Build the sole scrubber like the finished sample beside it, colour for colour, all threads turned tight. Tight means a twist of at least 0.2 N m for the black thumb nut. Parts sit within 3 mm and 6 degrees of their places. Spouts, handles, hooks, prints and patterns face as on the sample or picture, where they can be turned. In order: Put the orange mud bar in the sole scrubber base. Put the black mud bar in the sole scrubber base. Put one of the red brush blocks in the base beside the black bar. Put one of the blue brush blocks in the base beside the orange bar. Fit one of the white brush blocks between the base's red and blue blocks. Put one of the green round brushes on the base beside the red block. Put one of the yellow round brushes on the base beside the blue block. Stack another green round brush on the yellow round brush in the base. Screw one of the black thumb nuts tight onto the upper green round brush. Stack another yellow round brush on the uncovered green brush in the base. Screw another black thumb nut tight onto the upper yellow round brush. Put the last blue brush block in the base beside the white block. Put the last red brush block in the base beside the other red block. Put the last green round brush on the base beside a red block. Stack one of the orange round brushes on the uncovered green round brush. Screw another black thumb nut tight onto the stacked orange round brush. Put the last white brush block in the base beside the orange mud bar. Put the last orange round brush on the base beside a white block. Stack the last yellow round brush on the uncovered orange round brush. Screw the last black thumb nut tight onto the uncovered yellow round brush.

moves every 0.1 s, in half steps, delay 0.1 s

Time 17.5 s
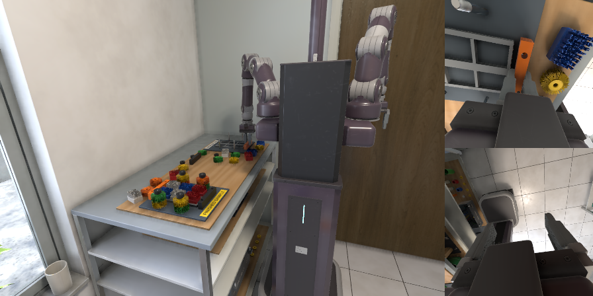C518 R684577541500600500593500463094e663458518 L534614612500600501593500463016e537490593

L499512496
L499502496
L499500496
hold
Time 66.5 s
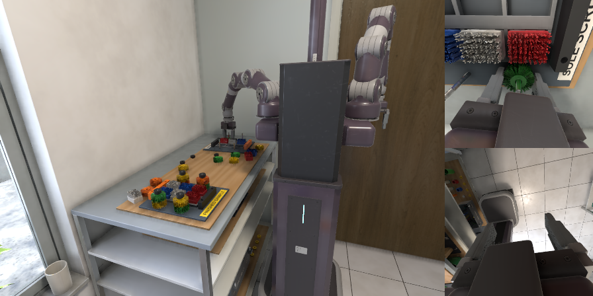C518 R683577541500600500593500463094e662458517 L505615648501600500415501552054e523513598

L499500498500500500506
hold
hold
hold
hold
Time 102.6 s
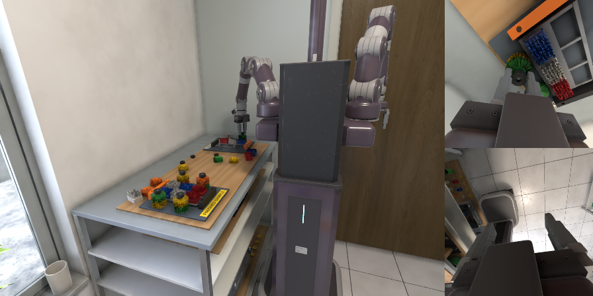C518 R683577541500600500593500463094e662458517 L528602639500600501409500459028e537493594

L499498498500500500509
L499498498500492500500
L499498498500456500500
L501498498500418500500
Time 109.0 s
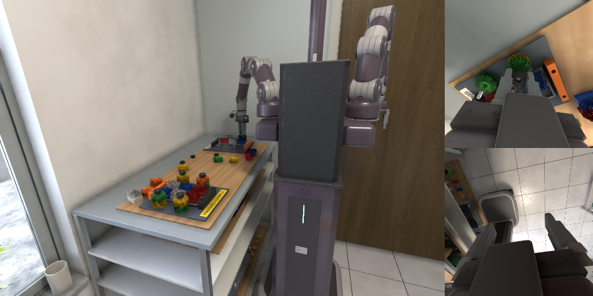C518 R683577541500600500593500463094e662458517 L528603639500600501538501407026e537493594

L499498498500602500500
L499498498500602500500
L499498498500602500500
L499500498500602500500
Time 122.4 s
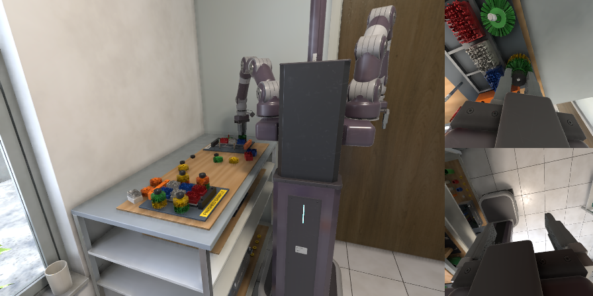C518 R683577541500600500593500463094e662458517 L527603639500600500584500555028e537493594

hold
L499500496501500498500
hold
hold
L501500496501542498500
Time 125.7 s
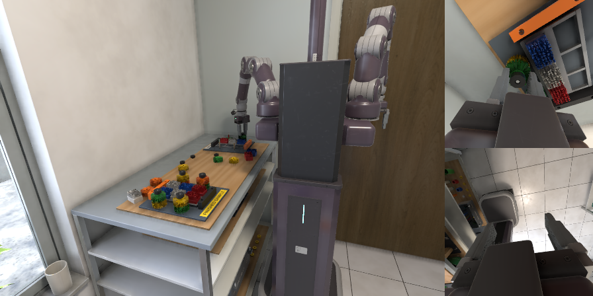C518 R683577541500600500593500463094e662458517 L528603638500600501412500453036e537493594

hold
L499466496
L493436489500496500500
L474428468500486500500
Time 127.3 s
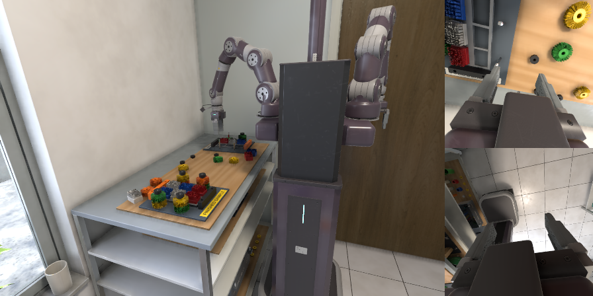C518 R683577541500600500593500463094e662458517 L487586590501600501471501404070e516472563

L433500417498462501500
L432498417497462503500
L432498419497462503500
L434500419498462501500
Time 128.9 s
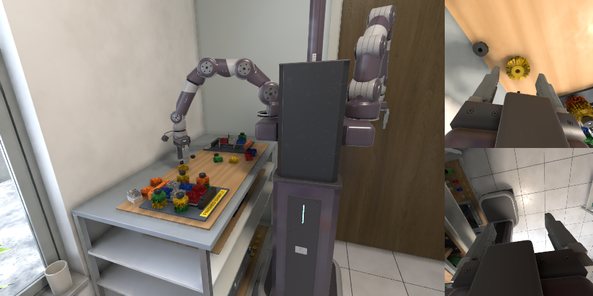C518 R683577541500600500593500463094e662458517 L441607536500600500554500416070e484494532

hold
L500500500
hold
L499502498
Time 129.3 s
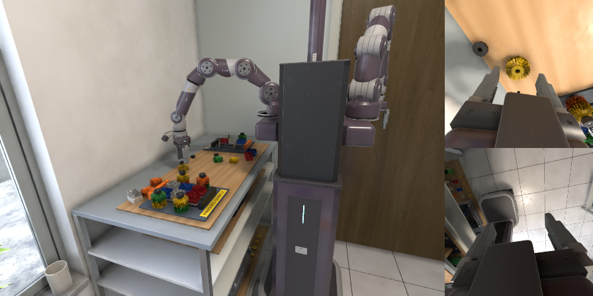C518 R683577541500600500593500463094e662458517 L441607536500600500554500416070e483495532

L495510497500498500500
L495520495
L499528496
L500532500
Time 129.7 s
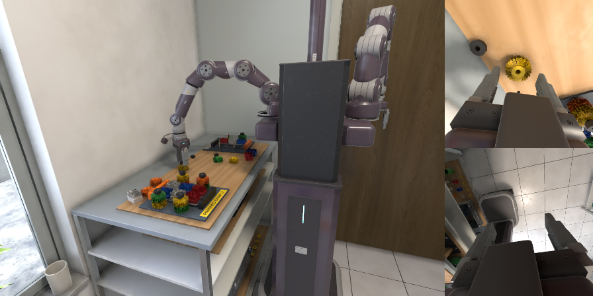C518 R683577541500600500593500463094e662458517 L440610535500600500555500416070e482497532

L502532501
L502526499
L502516499
L502506499
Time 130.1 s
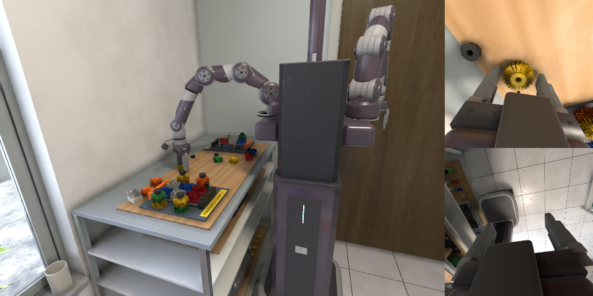C518 R683577541500600500593500463094e662458517 L440617535500600500555500416070e480503532

hold
hold
L502498499500500500495
hold
L502498499500500500495
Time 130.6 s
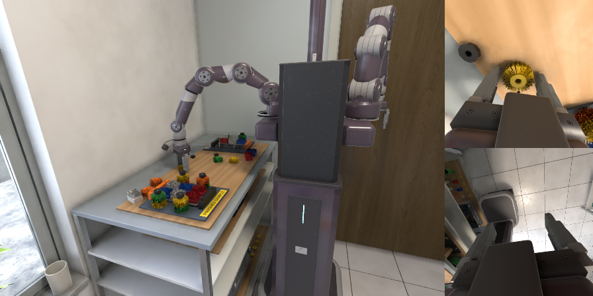C518 R683577541500600500593500463094e662458517 L440618535500600500555500416064e480504532

hold
L502498499500500500495
hold
L502498501501500502495
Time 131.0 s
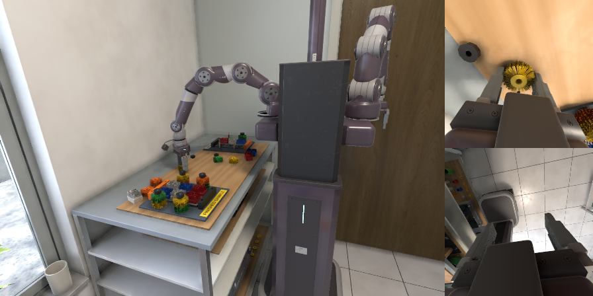C518 R683577541500600500593500463094e662458517 L440618535500600500555500416055e480504532

hold
L502498499500500500495
L502498499500500500504
hold
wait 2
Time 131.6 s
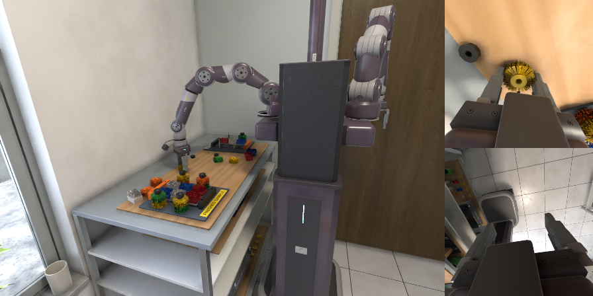C518 R683577541500600500593500463094e662458517 L440618535500600500555500416054e480504532

hold
hold
L504496499
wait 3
L503466503
L504434507
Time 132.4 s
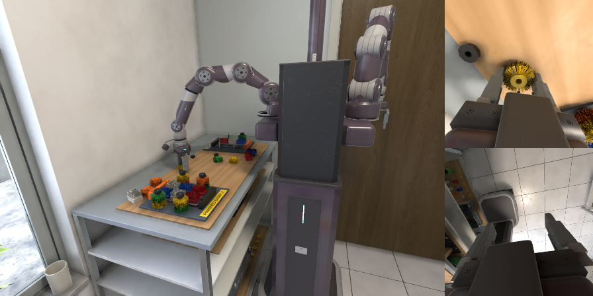C518 R683577541500600500593500463094e662458517 L440618535500600500555500416054e480504532

L514416521
L525412539
L535426561499498498500
L546448577
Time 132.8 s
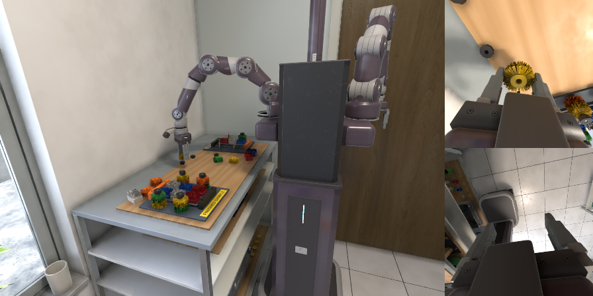C518 R683577541500600500593500463094e662458517 L443601540499600500555501416054e486490535

L551470586
L552484590
L554492591501498498500
L557496592501496498500
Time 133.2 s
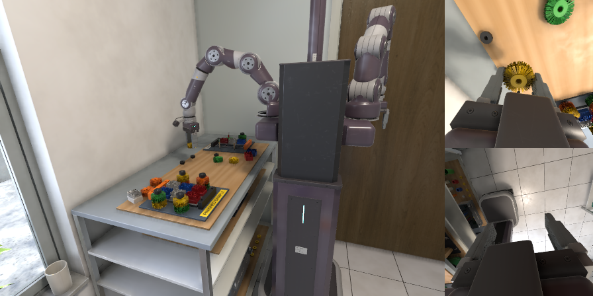C518 R683577541501600500593500463094e662458517 L453594558499600499556500417054e494482545

L555498593
L555498593500498500500
L555498593
L557500592502498499500
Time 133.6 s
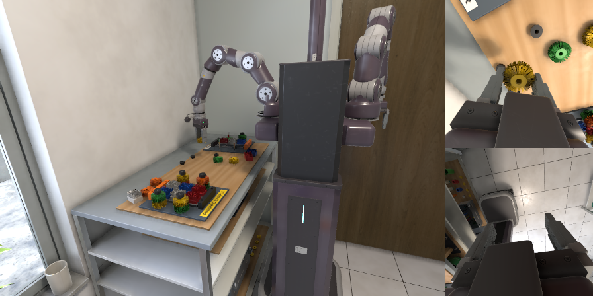C518 R683577541500600500593500463094e662458517 L465593579500600499558499418054e501481558

L557500592
L554498591502498499500
L555498593
L555500593501498498500
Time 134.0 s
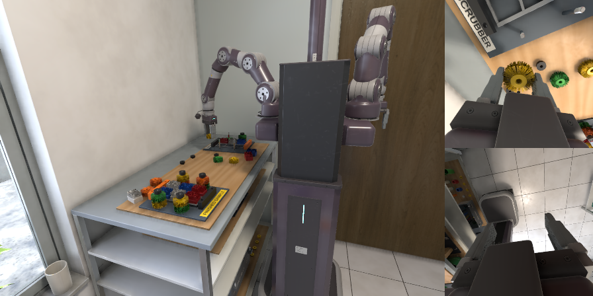C518 R683577541500600500593500463094e662458517 L477593599500600499559499419054e508482569

L553498593
L554498591502498499500
L555500593502496499500
L555500593
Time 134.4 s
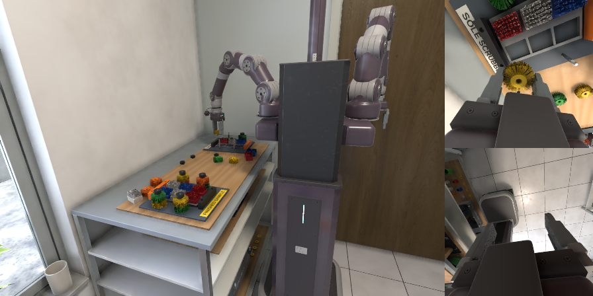C518 R683577541500600500593500463094e662458517 L490593623500600499560499420054e517488583

L555502593502498499500
L552504590
L542508571502498499500
L531512552
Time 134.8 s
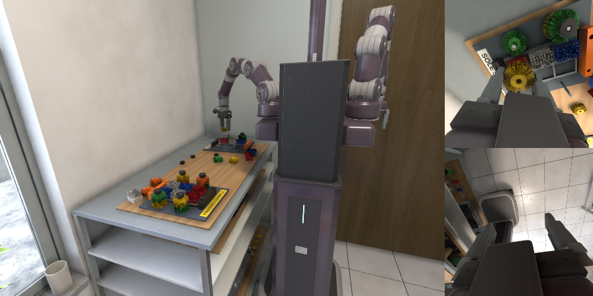C518 R683577541500600500593500463094e662458517 L500594640501600499561499421054e522494591

L518508526
hold
hold
hold
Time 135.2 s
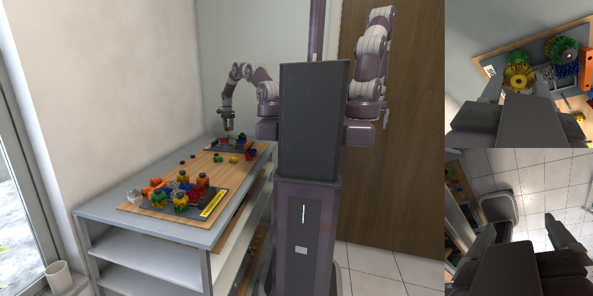C518 R683577541500600500593500463094e662458517 L505596648501600500562499421054e525499595

hold
hold
hold
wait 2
L499502496
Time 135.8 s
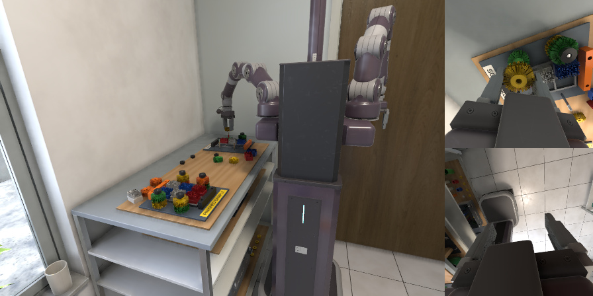C518 R683577541500600500593500463094e662458517 L505596648501600500562499421054e525499595

L499508496
L499510498
L501508498
L501508498
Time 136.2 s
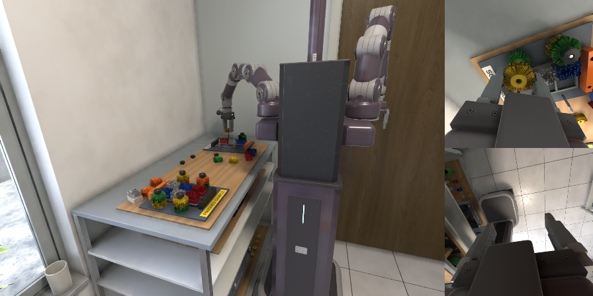C518 R683577541500600500593500463094e662458517 L504598648501600500562499421054e524500595

L501514498
L501534498
L501550498
L499540498
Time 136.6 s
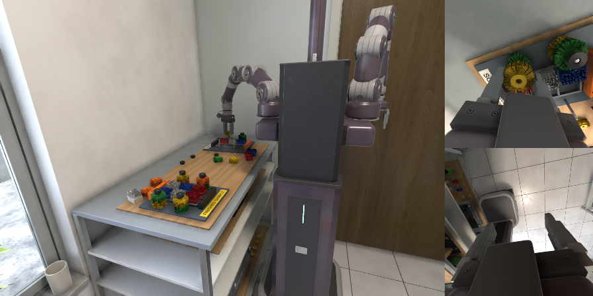C518 R683577541500600500593500463094e662458517 L504604648501600500562500421054e524504596

L499522498
L501506498
hold
hold
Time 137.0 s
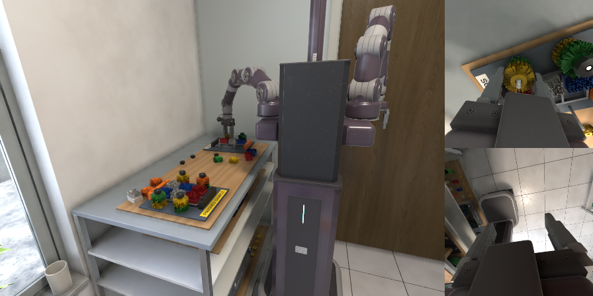C518 R683577541500600500593500463094e662458517 L504609648501600500562500421054e523508597

hold
L501500498500500500510
L501500498500500500506
hold
hold
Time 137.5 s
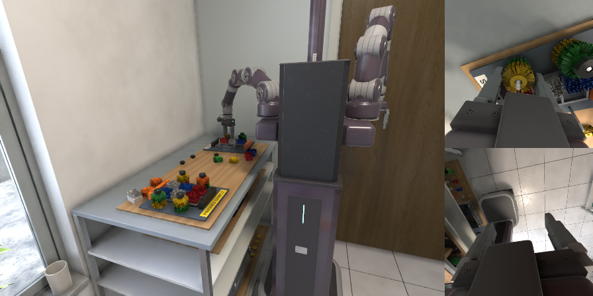C518 R683577541500600500593500463094e662458517 L504609648501600500562500421060e524508597

hold
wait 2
L499466496
L493438489500496500500
L473440464500484500500
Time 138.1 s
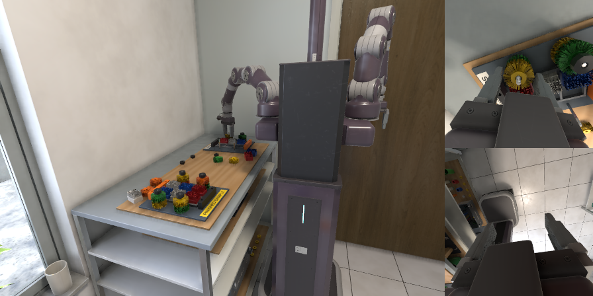C518 R683577541500600500593500463094e662458517 L504604647501600500562500422060e524506597

L454456438500470500500
L442472427498464501500
L440486425498464501482
L441494423498464501500
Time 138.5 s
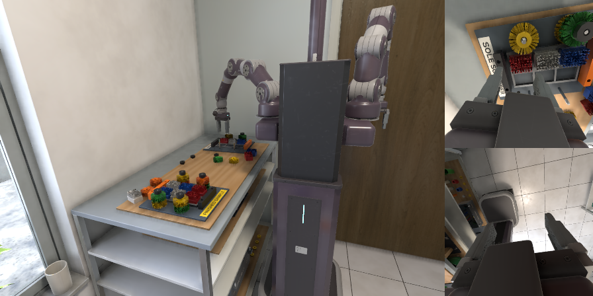C518 R683577541500600500593500463094e662458517 L493596634501600500578500438060e519495589

L441496423498464501500
L441498423498464501500
L441498423500464500500
L439498423501464502500
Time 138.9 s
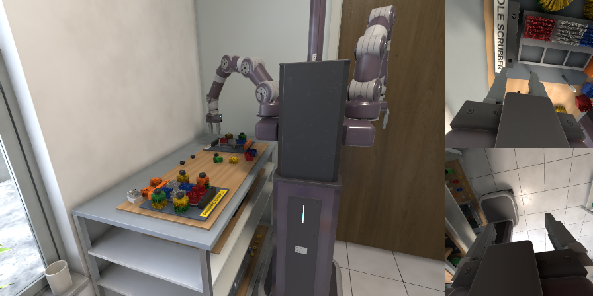C518 R683577541500600500593500463094e662458517 L480596618501600500592499461042e511490580

L439498423499464502500
L441498423498464501500
L442500425498464501500
L442502425498462501500
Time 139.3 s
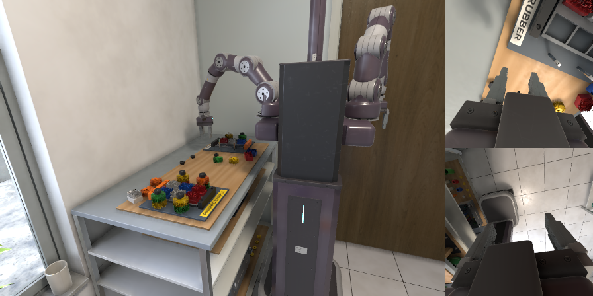C518 R683577541500600500593500463094e662458517 L467596601501600500599499488042e503488571

L442508425498462501500
L442520425499464502500
L445530430501468502500
L461540449501476502500
